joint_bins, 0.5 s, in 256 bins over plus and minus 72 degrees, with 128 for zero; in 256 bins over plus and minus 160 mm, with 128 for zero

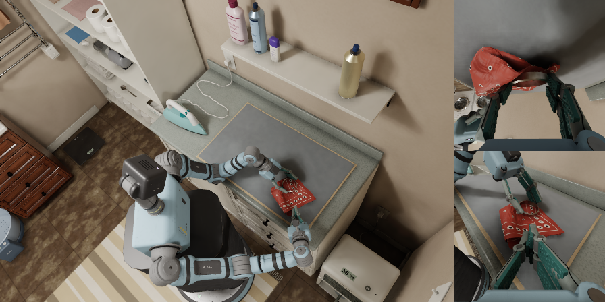R joints 49 -4 51 61 -91 93, 524 28 917, 2 90 -44, 99 3 12, 0. L joints 25 10 110 31 -93 -28, 515 167 908, 60 -37 -71, 61 78 11, 64. Torso joints 299. Camera 453 -453 2319, -12 51 -85, 98 -6 -18

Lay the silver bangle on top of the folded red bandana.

128 128 128 128 128 128 0 128 128 128 128 129 128 159 128
